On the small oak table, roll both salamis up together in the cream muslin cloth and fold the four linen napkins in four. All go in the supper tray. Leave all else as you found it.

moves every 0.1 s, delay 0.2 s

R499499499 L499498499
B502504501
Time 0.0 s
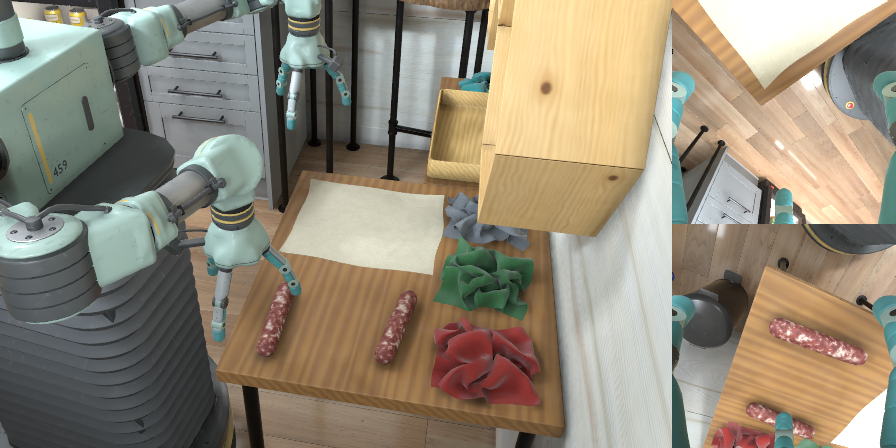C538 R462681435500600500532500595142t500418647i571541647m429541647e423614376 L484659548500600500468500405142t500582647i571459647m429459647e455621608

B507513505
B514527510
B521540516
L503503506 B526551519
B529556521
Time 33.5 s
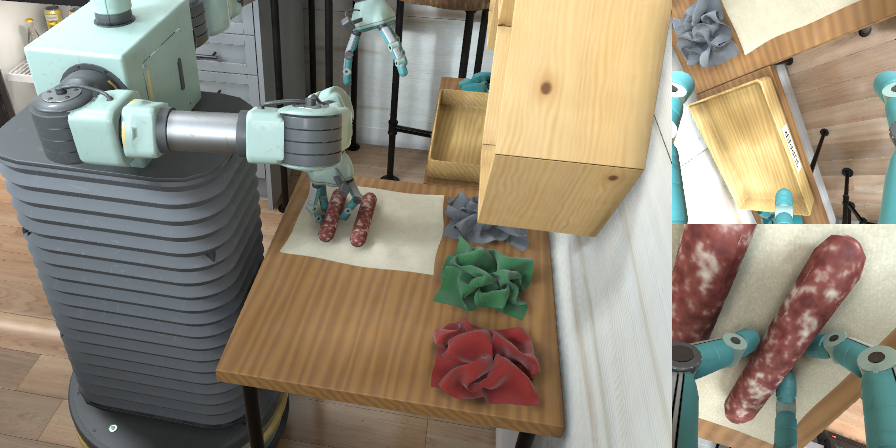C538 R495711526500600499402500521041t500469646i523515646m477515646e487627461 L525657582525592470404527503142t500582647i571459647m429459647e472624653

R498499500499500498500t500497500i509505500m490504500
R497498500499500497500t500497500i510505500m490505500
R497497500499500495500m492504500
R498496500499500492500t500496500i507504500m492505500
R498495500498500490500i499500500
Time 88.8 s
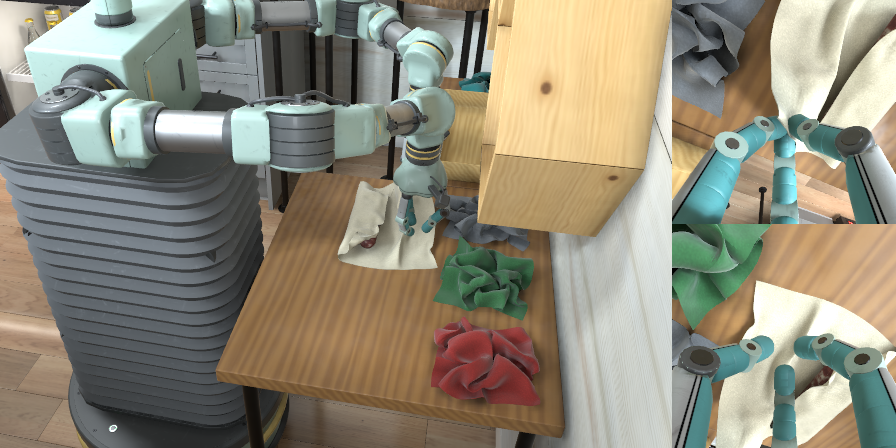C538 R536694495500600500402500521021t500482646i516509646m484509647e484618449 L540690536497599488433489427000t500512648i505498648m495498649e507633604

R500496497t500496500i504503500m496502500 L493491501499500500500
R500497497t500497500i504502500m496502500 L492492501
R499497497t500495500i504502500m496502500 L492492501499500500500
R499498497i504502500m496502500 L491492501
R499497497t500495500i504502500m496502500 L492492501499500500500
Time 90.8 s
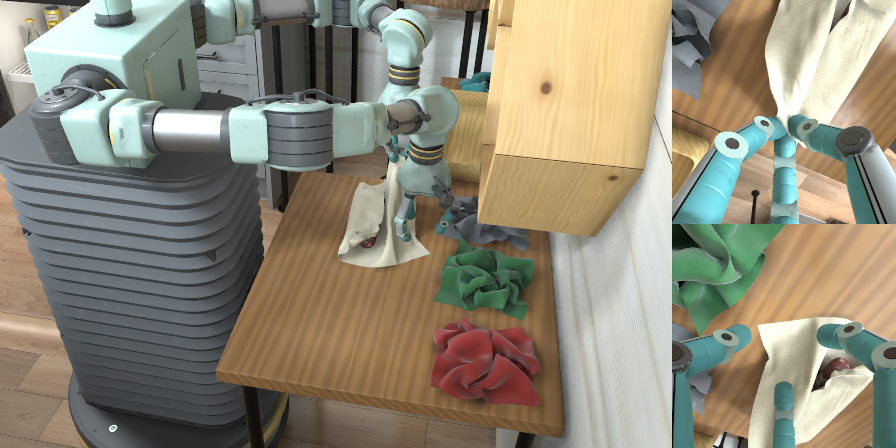C538 R537693493500600500403500522060t500462647i533519647m467519647e484617448 L530682538497598483433485427000t500512648i505498649m495498649e505631612

R501515509500507500500 L499498500496500501500
R501514509500507500500 L499498500496500501500
R501515508500507500500 L499499500496500501500
R500515508500506500500 L499499500496500501500
R500513506 L499499500496500500500
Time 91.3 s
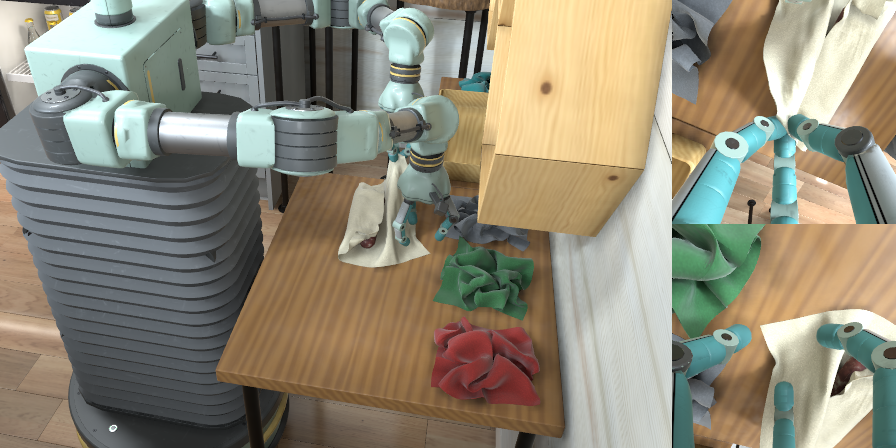C538 R538699496500600500405500531060t500462647i533519647m467519647e485622452 L530682538495597477433479428000t500512648i505498649m495498649e504633615

R499511503 L499498500496500500500
R499509501501501500500 L499498500496500500500
R498509499 L498498500496501501500
R498509499 L498499500
R498509499
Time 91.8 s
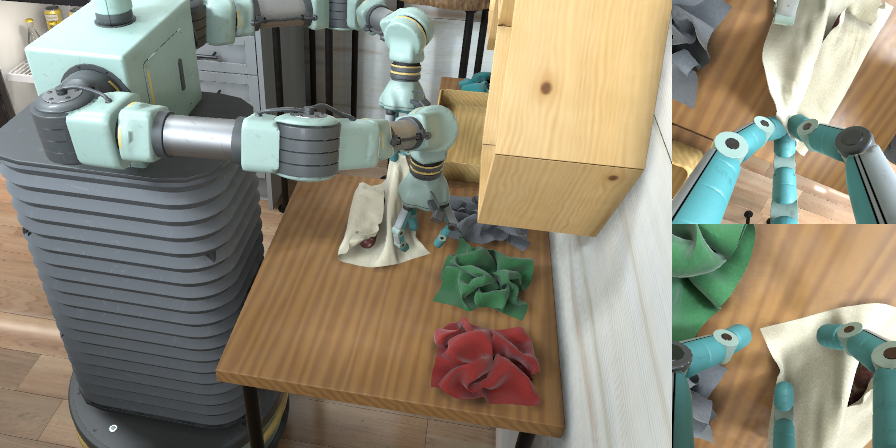C538 R539705498500600500407500536060t500462647i533519647m467519647e486626455 L531682538494596471434475430000t500512648i505498649m495498649e502635617

R499509499
R499509499
R499509499
R498508499
R498506500
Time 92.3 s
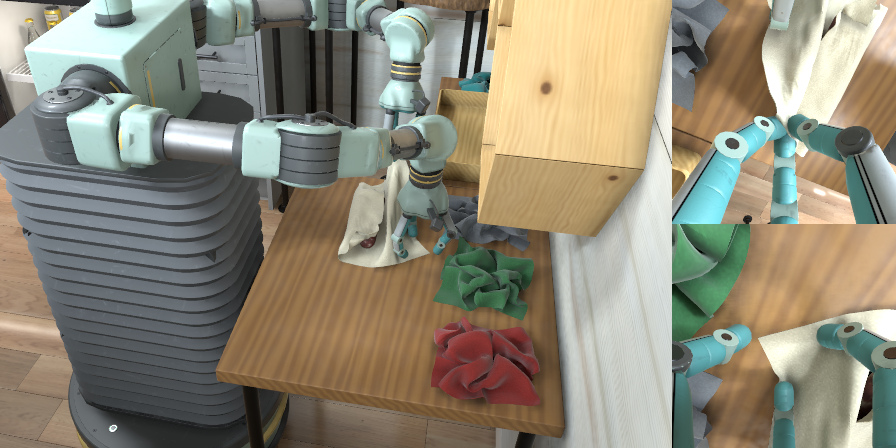C538 R539709498500600501407499536060t500462647i533519647m467519647e486629455 L530682539493595470433473431000t500512648i505498649m495498649e502636618

hold
hold
hold
hold
Rt500502500i498499500m501499500 L500499499
R498502500t500505499i494497499m506497499 L501500499
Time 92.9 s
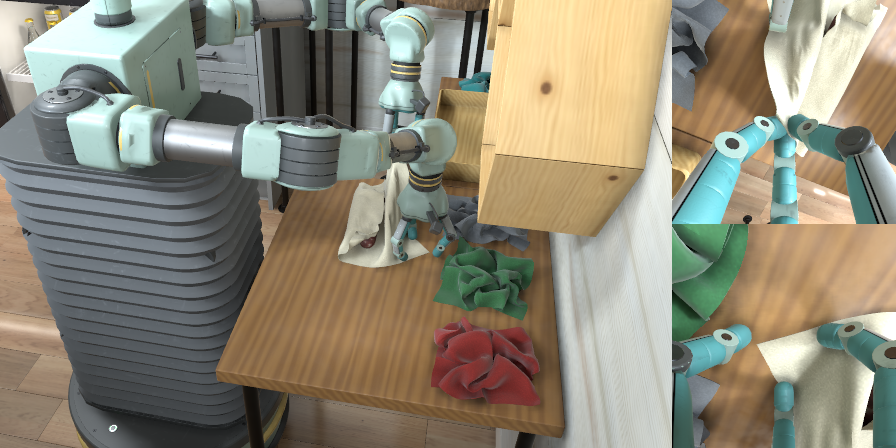C538 R539710498499600501407499536060t500462647i533519646m468519646e486631455 L530682539493595470433473431000t500512648i505498649m495498649e502636618

R497502501t500503500i497499500m503499500 L501501499
R497502501t500502500i497499500m503499500 L501502499
R497502501t500509498i490495497m511494497 L501502498
R497502501t500513496i484492495m516491495 L501502498
R497502502t500519494i478488491m522487491 L501502498
R496500502t500519493i478488490m521488490 L501502499
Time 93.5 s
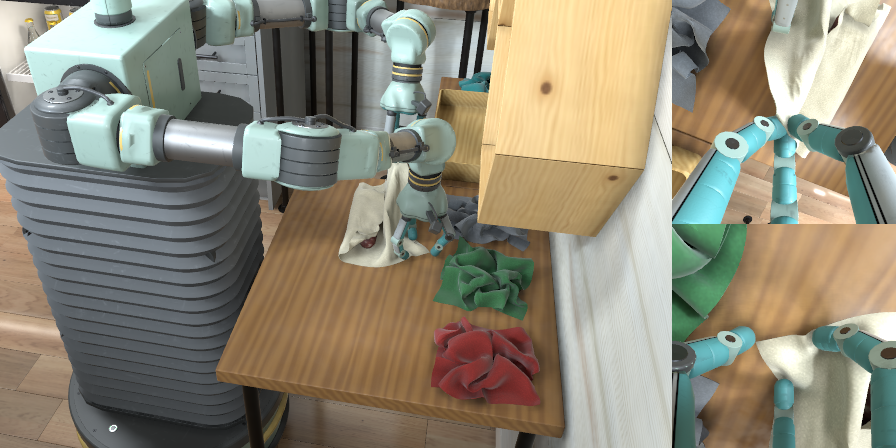C538 R538711499500600501407500536050t500467646i529516645m472516646e486631455 L531683538493595470433473431000t500512648i505498649m495498649e502636618

Rt500515495i484490492m516491492 L500502499
R497498501t500511497i489494496m511494496 L500502499
R498498501t500506499i492496498m508497498 L500502498
Rt500506499m509496497 L501502498
R497499502t500506499i492497498m508497498 L501502498
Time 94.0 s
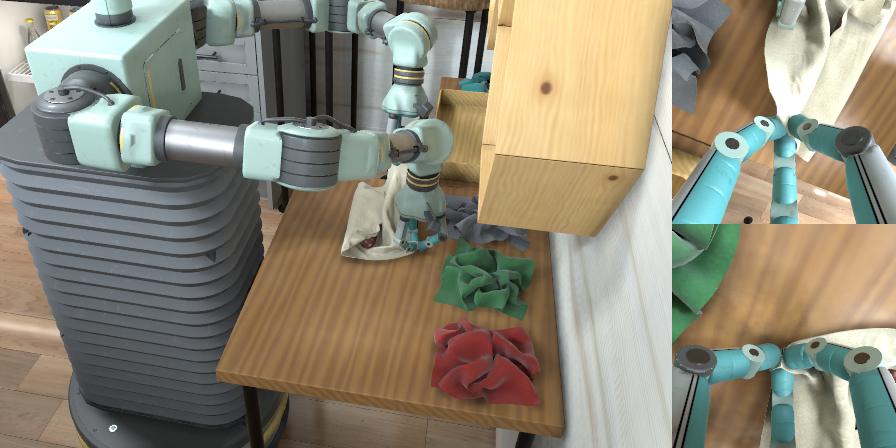C538 R538711500500600500407500536003t500489640i508503638m493503638e486631456 L532685538493595470433473431000t500512648i505498649m495498649e502637617

Ri494498499m507498499 L501503499
R497499502t500504499i497500501m503500501 L501502499
Rt500498502i502503504m497503504 L501502499
R497499502t500494503i506505505m493505505
Rt500496503i505503504m493505504 L499500499
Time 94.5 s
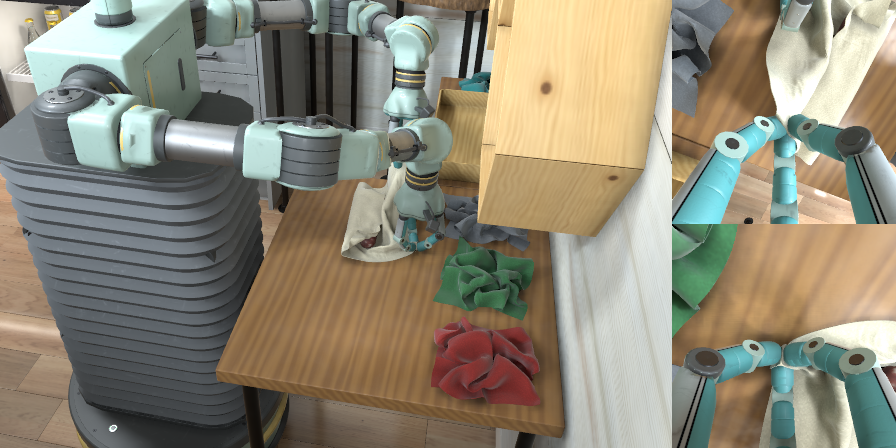C538 R537711501500600500407500536003t500489643i508503641m493503642e486631456 L533686538493595470433473431000t500512648i505498649m495498649e502637616

R497500502t500501501i501501501m500501500
Rt500508497i493496496m509495495
R497501502t500515493i484491490m518490489
Rt500517490i480489485m521488485
R496500502i481490487
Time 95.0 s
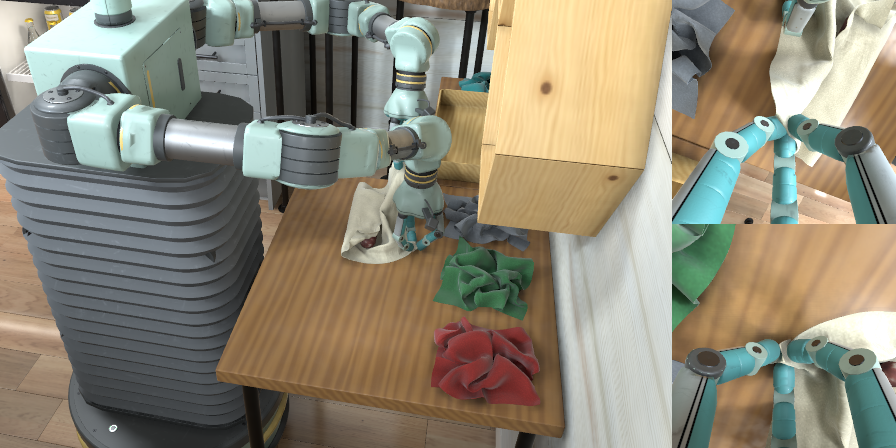C538 R537711502500600500407500536006t500489645i510505644m490506644e486631456 L533687538493595470433473431000t500512648i505498649m495498649e502638616

Rt500515491
R496499502
R497499502
hold
hold
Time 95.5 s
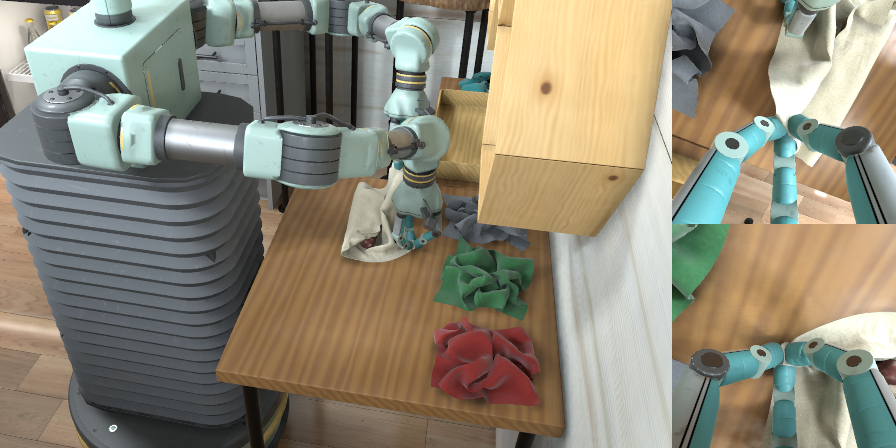C538 R536711502500600500407500536001t500491644i508504643m493504643e486631456 L533687538493595470433473431000t500512648i505498649m495498649e502638616

hold
hold
R497496499
R496492498 L499499499501499499500
R495488497500499499500
R495486496 L498498499502499499500
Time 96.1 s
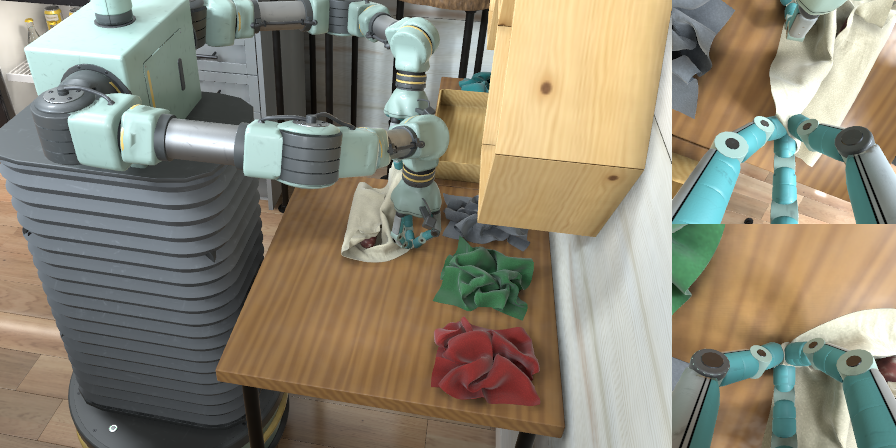C538 R536711503500600500407499536001t500492644i508504643m493505643e486631457 L533687538493595470433473431000t500512648i505498649m495498649e502638616

R494485496499498499500 L498498500502500499500
R493484496 L498498500502500499500
R492483497499498499500 L498498501502500499500
R491483497 L498498501502500498500
R491482496500499498500 L498498500502500498500
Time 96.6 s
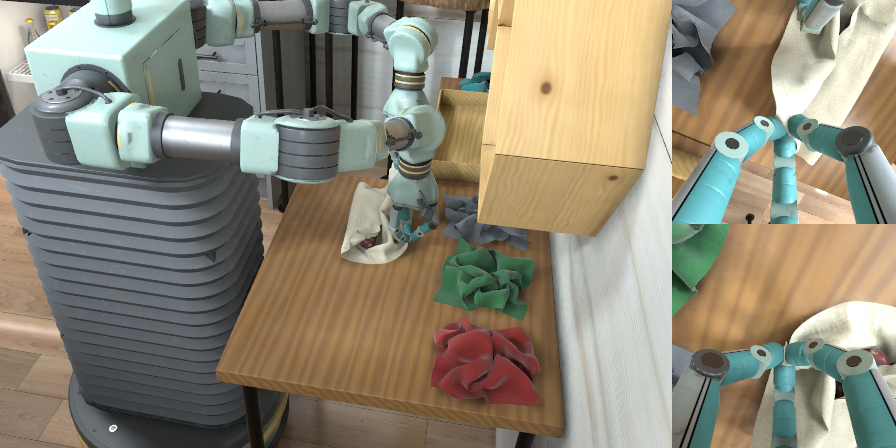C538 R534706502501600500406501534001t500492644i508504643m493505643e486627454 L533687538495596472434476429000t500512648i505498649m495498649e503637616

R490482496500498498500 L498498500502499498500
R489482496 L498497500502499498500
R489481496500498498500 L497497501503499498500
R487481496499498498500 L497497502503500497500
R486480496499497498500 L496497502504500497500
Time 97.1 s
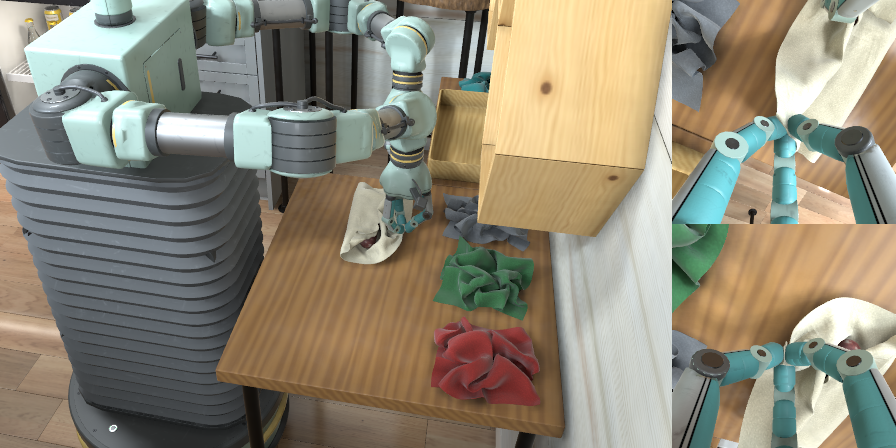C538 R531699500503600499405503532001t500492644i508504643m493505643e485621449 L533686538497597474433479428000t500512648i505498649m495498649e503636616

R484479496499497498500 L494495503504500497500
R483479496499497497500 L492494503504500497500
R482479496499497496500 L491493504504499497500
R481480496499497496500 L489493504504499496500e500498500
R480482497499497496500 L488494504504500496500
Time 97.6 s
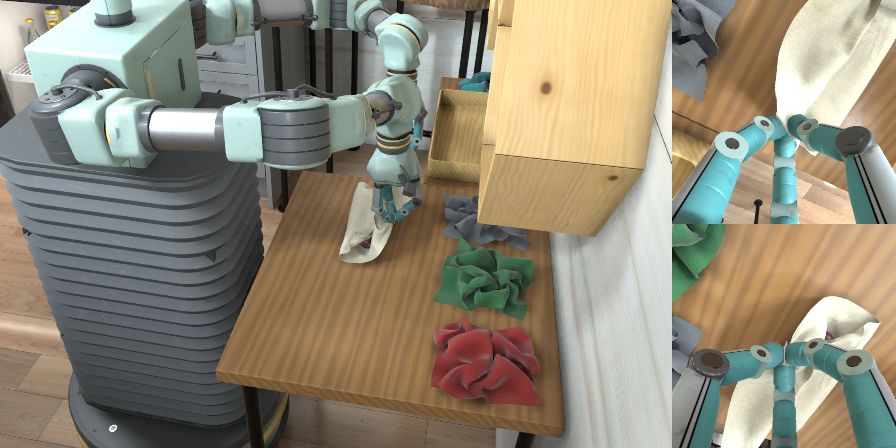C538 R525691499507600498404507528001t500492644i508504643m493505643e483615445 L531685540501598479433486427000t500512648i505498649m495498649e503634616

R479485498499498496500 L487494504503500496500
R479490499499498495500 L487496503503500496500
R479494501499498495500 L485497503502499496500
R479498502499498495500 L483500503502500496500
R478501502499498495500 L481502503501500496500
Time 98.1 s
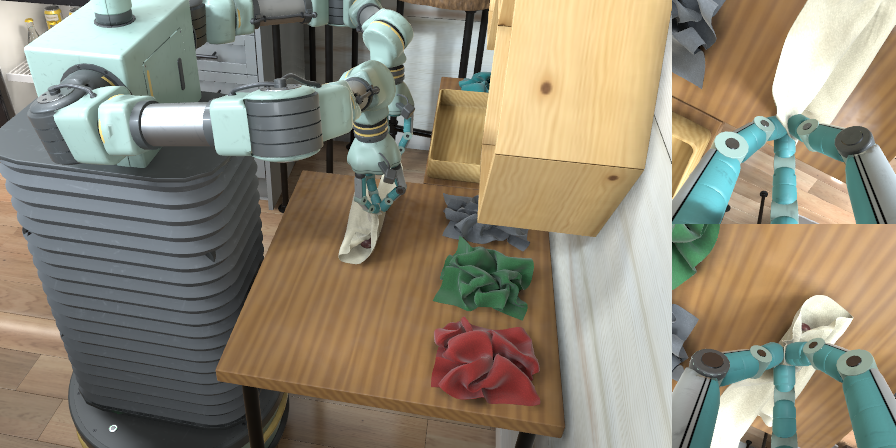C538 R518685499513599497404514525001t500492644i508504643m493505643e480608440 L527683542507598484433493426000t500512648i505498648m495498649e502633618

R477504503499498495500 L479504503500500496500
R477506503499498495500 L478505503500499495500
R477507503499499495500 L477507504500499495500
R478508503498499495500 L477508504500499495500
R479509503498499495500 L477509504500500495500
